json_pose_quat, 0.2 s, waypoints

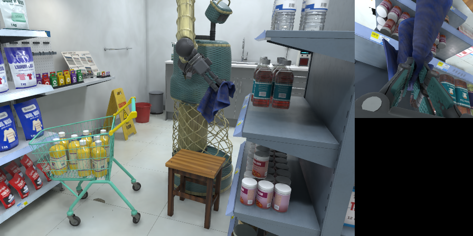R 695 -491 1001, 44 54 -72, -78 63 -1, 11. Base. Camera 1576 -1281 1195, -80 52 -29, 54 84 2
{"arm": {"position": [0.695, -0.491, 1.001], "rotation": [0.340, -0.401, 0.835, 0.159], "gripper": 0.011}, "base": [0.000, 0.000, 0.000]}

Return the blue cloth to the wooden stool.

{"arm": {"position": [0.661, -0.523, 1.005], "rotation": [0.317, -0.412, 0.840, 0.154], "gripper": 0.007}}
